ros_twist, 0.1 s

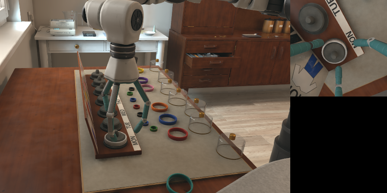R 713 -135 59, 0 0 -100, -18 98 0, 70, tips 0 -42 200, 36 21 200, -35 21 199. Base. Camera 1024 429 438, -52 -76 -40, -84 54 6

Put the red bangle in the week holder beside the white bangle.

twist: {linear: {x: -0.226, y: 0.044, z: 0.028}, angular: {x: 0.00, y: -0.03, z: -0.31}}
gripper: {position: 0.070}
thumb: {thumb_x: 0.000, thumb_y: 0.000, thumb_z: 0.000}
index: {index_x: 0.000, index_y: 0.000, index_z: 0.000}
middle: {middle_x: 0.000, middle_y: 0.000, middle_z: 0.000}
cmd_vel: {linear: {x: 0.000, y: 0.000}, angular: {z: 0.00}}
